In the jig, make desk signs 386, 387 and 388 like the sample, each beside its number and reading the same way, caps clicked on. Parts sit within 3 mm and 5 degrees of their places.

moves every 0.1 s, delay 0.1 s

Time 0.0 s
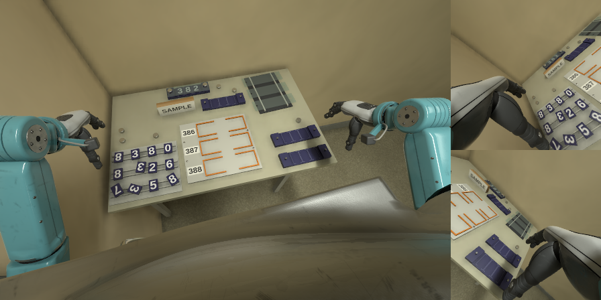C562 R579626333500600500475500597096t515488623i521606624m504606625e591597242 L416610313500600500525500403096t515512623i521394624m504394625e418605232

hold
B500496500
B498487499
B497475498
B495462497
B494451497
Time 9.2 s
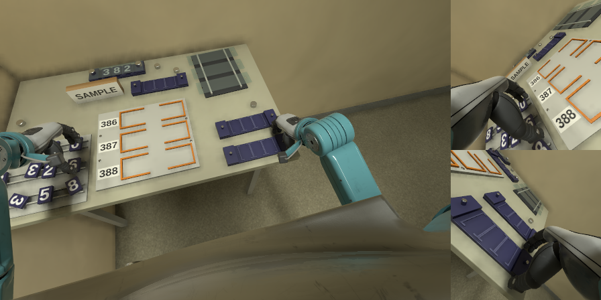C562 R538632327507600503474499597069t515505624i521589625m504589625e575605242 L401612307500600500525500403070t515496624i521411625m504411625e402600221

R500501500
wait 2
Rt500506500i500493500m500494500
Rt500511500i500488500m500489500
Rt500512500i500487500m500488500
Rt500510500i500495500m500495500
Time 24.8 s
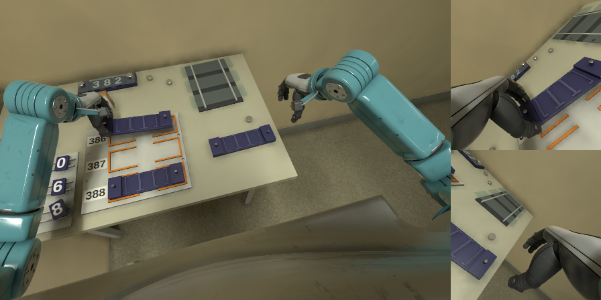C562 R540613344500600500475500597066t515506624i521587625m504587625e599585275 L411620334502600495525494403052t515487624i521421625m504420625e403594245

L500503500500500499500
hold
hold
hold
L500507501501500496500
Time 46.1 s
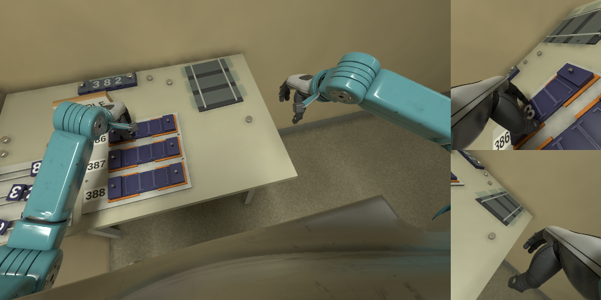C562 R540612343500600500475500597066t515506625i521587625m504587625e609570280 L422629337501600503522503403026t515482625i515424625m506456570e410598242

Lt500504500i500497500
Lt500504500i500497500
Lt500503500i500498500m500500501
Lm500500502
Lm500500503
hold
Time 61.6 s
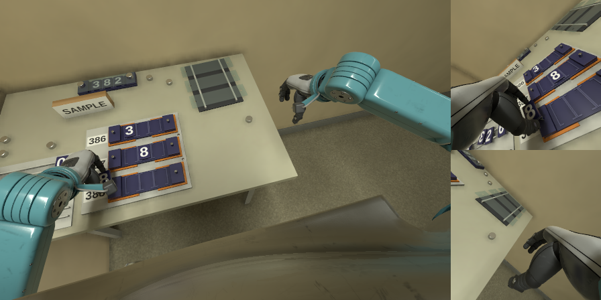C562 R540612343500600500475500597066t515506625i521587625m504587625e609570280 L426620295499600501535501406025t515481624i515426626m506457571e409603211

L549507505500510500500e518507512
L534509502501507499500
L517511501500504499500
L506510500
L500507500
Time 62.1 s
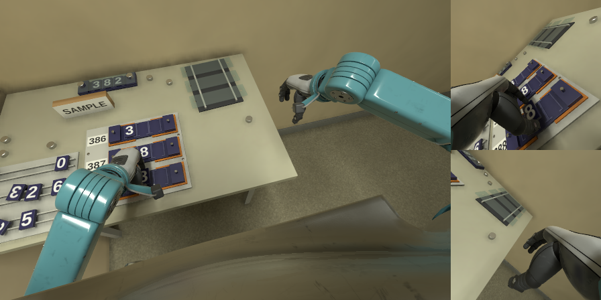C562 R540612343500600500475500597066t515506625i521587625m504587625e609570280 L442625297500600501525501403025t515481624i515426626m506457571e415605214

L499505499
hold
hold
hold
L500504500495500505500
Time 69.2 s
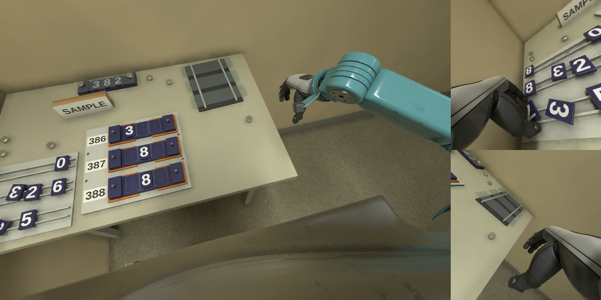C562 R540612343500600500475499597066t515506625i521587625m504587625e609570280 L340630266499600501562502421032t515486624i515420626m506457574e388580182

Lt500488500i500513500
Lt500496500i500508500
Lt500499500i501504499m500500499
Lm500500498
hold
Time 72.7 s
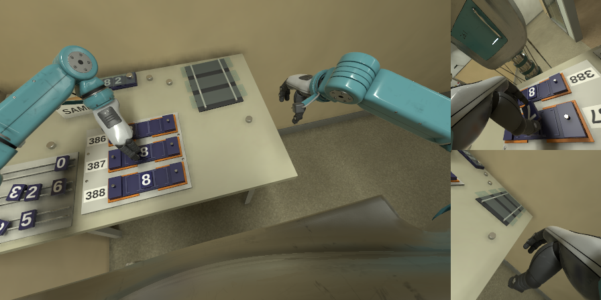C562 R540612343500600500475500597066t515506625i521587625m504587625e609570280 L436621316501600499447502585026t515483625i515427625m506457571e405563277

L525507513500524500500e542486524
L514508508501514500500
L506509503501506500500
L501509500
L500506500
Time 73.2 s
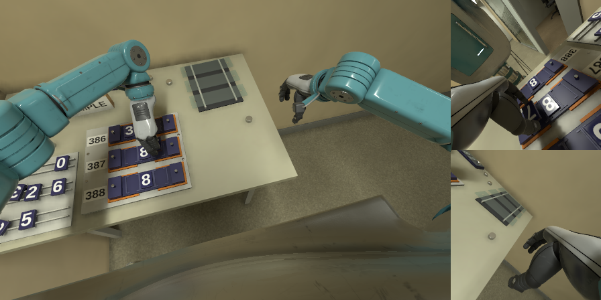C562 R540612343500600501475499597066t515506625i521587625m504587625e609570280 L445624320501600499475502597026t515483625i515427625m506457571e418560284

L500503500
hold
hold
hold
L499504500504500508500
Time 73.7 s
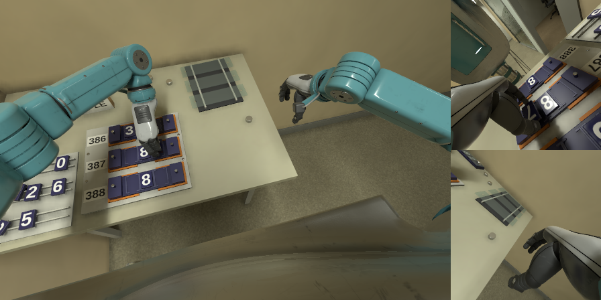C562 R540612343500600500475500597066t515506625i521587625m504587625e609570280 L445626320500600499475501597026t515483625i515427625m506457571e418560284

L499507499507499514500
L499507499506499510500
L500506499
L501503499
L503501499
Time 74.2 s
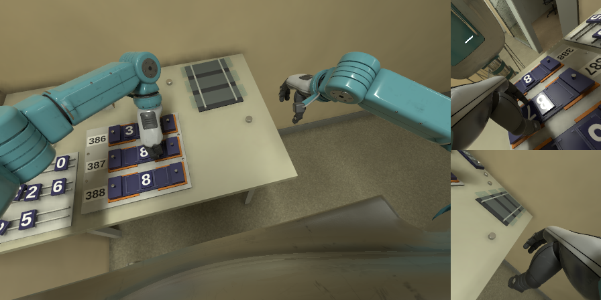C562 R540612343500600500475500597066t515506625i521587625m504587625e609570280 L445629320487599506475491596026t515483625i515427625m506457571e417561283

L505500498
L505500498499500499500
L501502500497499494500
L497503501496499488500
L496502501497501491500
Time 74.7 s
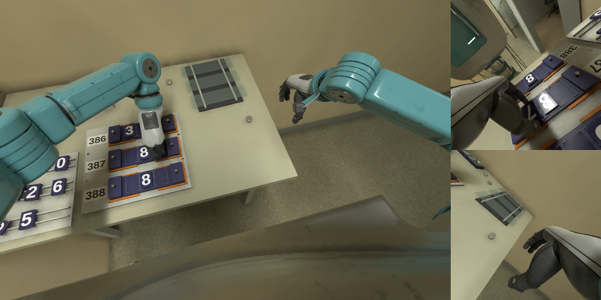C562 R540612343500600500475499597066t515506625i521587625m504587625e609570280 L446629320496600502473497596026t515483625i515427625m506457571e417562283

L497502501499503496500
hold
hold
L500500500
hold
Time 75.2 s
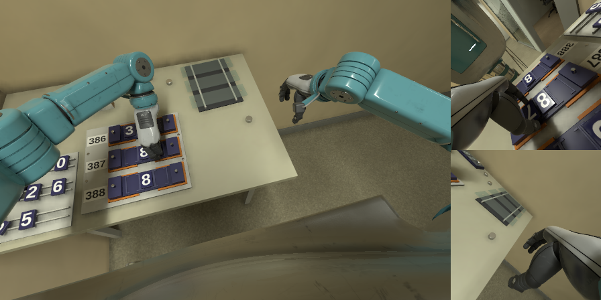C562 R540612343500600500475499597066t515506625i521587625m504587625e609570280 L445629320500600501476499597026t515482625i515426625m506457571e418562283

hold
Lt500498499m500500499
Lt500499500i500501500m500500499
L500500501t500501500i500499500m500500501
Lt500502500i500498500m500500501
Lt500502500i500498500
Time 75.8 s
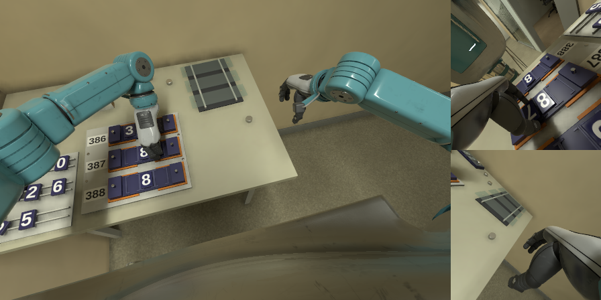C562 R540612343500600500475499597066t515506625i521587625m504587625e609570280 L445629320500600501476498597027t515483625i515425625m506457571e418562283

Lt500503500i500497500
Lt500504500i500496500
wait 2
Lt501500500m500500502
Lt500499500
L500499500m500500502
L500496500
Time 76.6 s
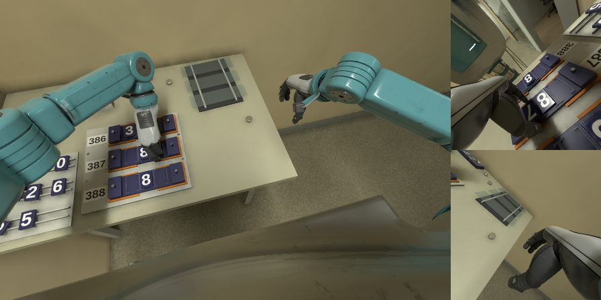C562 R540612343500600500475499597066t515506625i521587625m504587625e609570280 L445629320500600502476498597033t515487625i515421625m506457573e418562283

L500488500m500500501
L497481499500498500500
L488483495500490500500
L476489491500480499500
L464493487500471498500e449500474
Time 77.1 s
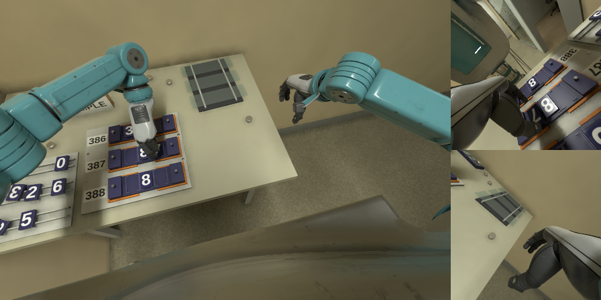C562 R540612343500600500475499597066t515506625i521587625m504587625e609570280 L442623319499600502466498594033t515487625i515421625m506457574e407561279

L457493485500465498500e443499464
L454493483501462498500e443500456
L453495482501461498500e448500450
L453496483501461498500e454497447
L454496483502462498500e461494446
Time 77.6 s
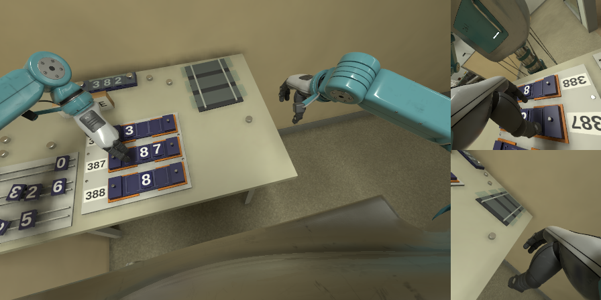C562 R540612343500600500475499597066t515506625i521587625m504587625e609570280 L419619311500600504416498553033t515487625i515421625m506457574e379560256

L454496483502462498500e467492445
L454497483502462499500e472487444
L454498483502462499500
L454498483502462499500
L455498483502462500500
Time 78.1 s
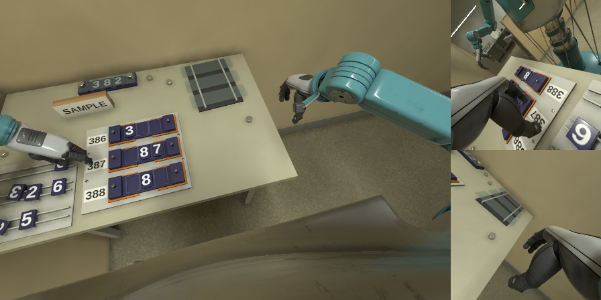C562 R540612343500600500475500597066t515506625i521587625m504587625e609570280 L394618302499600507401500486033t515487625i515421625m506457574e365553227

L455499483502462501500
L455500483503462501500
L454501483503462501500
L454501484502462501500
L454501484502462502500
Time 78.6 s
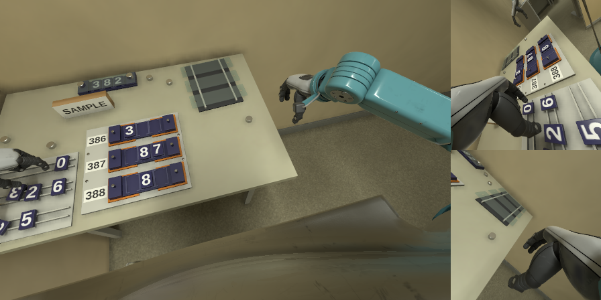C562 R540612343500600500475499597066t515506625i521587625m504587625e609570280 L370617293492599508434500425033t515487625i515421625m506457574e362540207

L455502484501462502500
L456503484501462502500
L458504485501464502500
L461504486501467502500
L466506489500471502500
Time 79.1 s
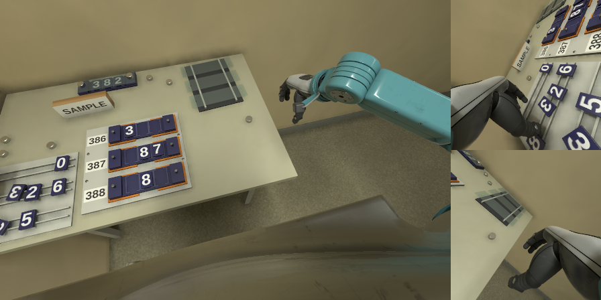C562 R540612343500600500475499597066t515506625i521587625m504587625e609570280 L347619285485599501496501400033t515487625i515421625m506457574e363533200

L472507492500477502500
L482509495500485502500
L492510497
L499508500
L500505501
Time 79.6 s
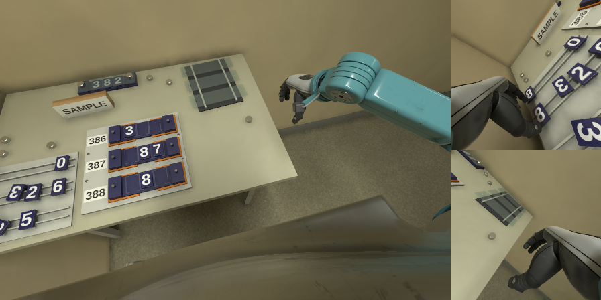C562 R540612343500600500475499597066t515506625i521587625m504587625e609570280 L336623281483599497525501403033t515487625i515421625m506457574e362535201

L500503500
hold
hold
L500501500
L500505500
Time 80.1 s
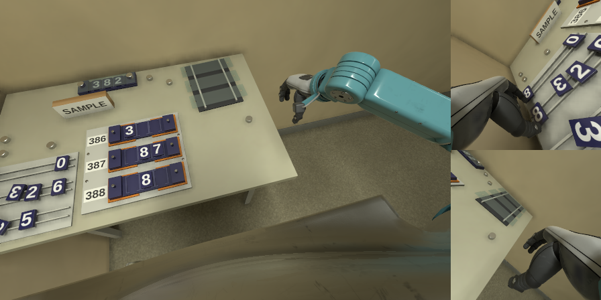C562 R540612343500600500475499597066t515506625i521587625m504587625e609570280 L336624281483598497524501403033t515487625i515421625m506457574e362535202

L500510500500499500500
L500512500
L500511500
L500508500
L500506500
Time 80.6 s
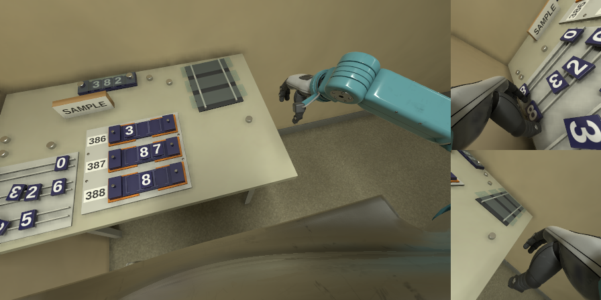C562 R540612343500600500475500597066t515506625i521587625m504587625e609570280 L336629281483598497525501403033t515487625i515421625m506457574e362538203

hold
hold
hold
Lt500494500i500506500
Lt500489500i500511500
Lt500488500i500512500
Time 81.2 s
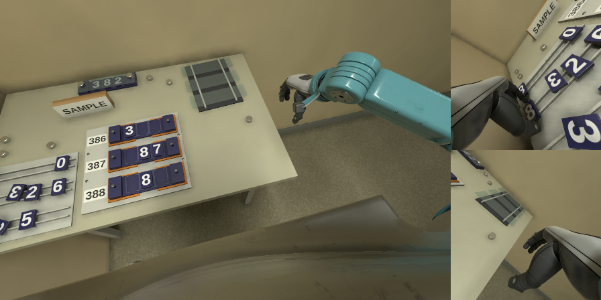C562 R540612343500600500475500597066t515506625i521587625m504587625e609570280 L336630281483598497525501403026t515482625i515425625m506457574e362539203

Lt500495500i500506500
Lt500498499i501503499m500500499
Lm500500498
Lm500500497
L500499500i500502500
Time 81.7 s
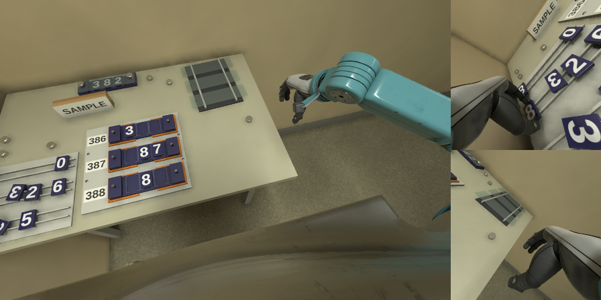C562 R540612343500600500475500597066t515506625i521587625m504587625e609570280 L336630281483598497525501403025t515482625i515426625m506457572e362539203

L500493500
L500484500
L508482505
L521486513
L535491522
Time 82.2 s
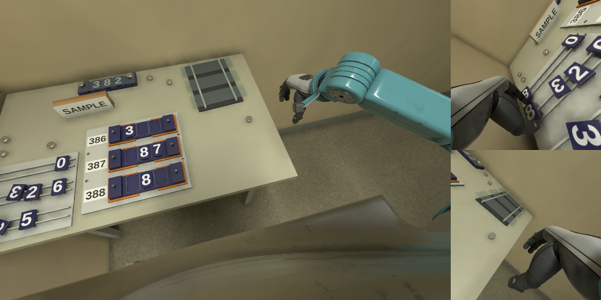C562 R540612343500600501475499597066t515506625i521587625m504587625e609570280 L340624284483598497525501403025t515482624i515426626m506457571e362536202

L547492529
L553492533
L555492535e500522525
L555494535
L555495535
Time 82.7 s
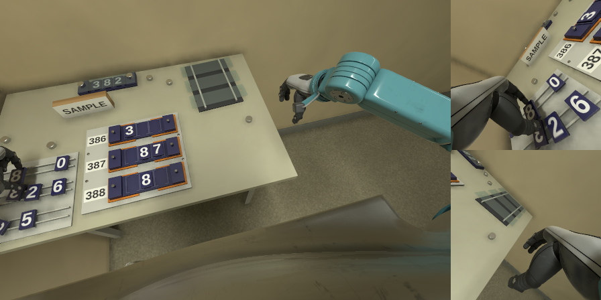C562 R540612343500600501475499597066t515506625i521587625m504587625e609570280 L368620301483598497525501403025t515482624i515426626m506457571e362546213

L555497534
L555498534
L555499534e516528546
L555500534
L554500534
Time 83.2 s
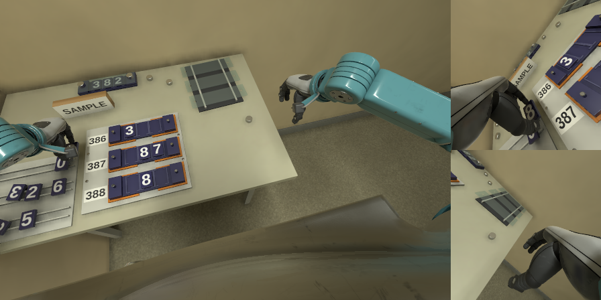C562 R540612343500600500475500597066t515506625i521587625m504587625e609570280 L397619318483598497526501403025t515482624i515426626m506457571e370562236

L555501534
L555503534
L555505534e539514546
L548507530
L536508522
